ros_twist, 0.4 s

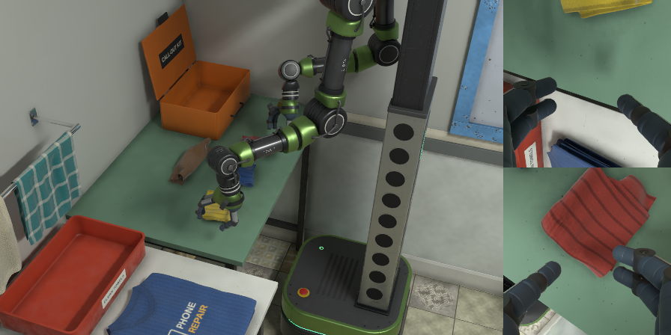R 339 -34 78, 31 5 -95, 73 -65 20, 50, tips 0 -34 146, 12 33 147, -12 33 147. L 364 510 92, 46 0 -89, -89 0 -46, 59, tips 0 38 145, 12 -37 147, -12 -38 147. Base. Camera -241 1843 1401, 27 -75 -60, -94 -35 1

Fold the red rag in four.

right_twist: {linear: {x: 0.025, y: 0.004, z: -0.003}, angular: {x: 0.13, y: 0.30, z: -0.55}}
right_gripper: {position: 0.052}
right_thumb: {thumb_x: 0.000, thumb_y: 0.000, thumb_z: 0.000}
right_index: {index_x: 0.000, index_y: 0.002, index_z: 0.000}
right_middle: {middle_x: 0.000, middle_y: 0.000, middle_z: 0.000}
left_twist: {linear: {x: 0.000, y: 0.000, z: 0.000}, angular: {x: 0.00, y: 0.00, z: 0.00}}
left_gripper: {position: 0.059}
left_thumb: {thumb_x: 0.000, thumb_y: 0.000, thumb_z: 0.000}
left_index: {index_x: 0.000, index_y: 0.000, index_z: 0.000}
left_middle: {middle_x: 0.000, middle_y: 0.000, middle_z: 0.000}
cmd_vel: {linear: {x: 0.000, y: 0.000}, angular: {z: 0.000}}
